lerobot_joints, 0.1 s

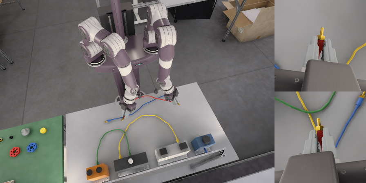R joints -33 24 56 88 102 -29 -20, 402 -91 120, 33 -35 -88, -78 -62 -5, 12. L joints -2 17 65 96 51 -29 5, 393 259 114, 35 36 -86, 79 -60 7, 12. Torso joints 871. Base. Camera 821 -66 1073, -52 8 -85, 24 97 -5
{"right_j1.pos": -33.2, "right_j2.pos": 24.0, "right_j3.pos": 55.6, "right_j4.pos": 87.9, "right_j5.pos": 102.4, "right_j6.pos": -29.0, "right_j7.pos": -19.8, "right_grip.pos": 13, "left_j1.pos": -2.4, "left_j2.pos": 16.5, "left_j3.pos": 64.6, "left_j4.pos": 96.5, "left_j5.pos": 51.1, "left_j6.pos": -28.7, "left_j7.pos": 4.7, "left_grip.pos": 13, "t1.pos": 870.5, "forward.pos": 0.0, "left.pos": 0.0, "turn_left.pos": 0.0}

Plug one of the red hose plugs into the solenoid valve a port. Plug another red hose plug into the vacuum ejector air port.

{"right_j1.pos": -26.4, "right_j2.pos": 21.3, "right_j3.pos": 59.0, "right_j4.pos": 83.6, "right_j5.pos": 84.4, "right_j6.pos": -22.6, "right_j7.pos": -23.6, "right_grip.pos": 0, "left_j1.pos": -5.1, "left_j2.pos": 17.3, "left_j3.pos": 63.4, "left_j4.pos": 91.0, "left_j5.pos": 41.1, "left_j6.pos": -23.5, "left_j7.pos": 2.4, "left_grip.pos": 0, "t1.pos": 870.6, "forward.pos": -0.2, "left.pos": 0.0, "turn_left.pos": 0.0}
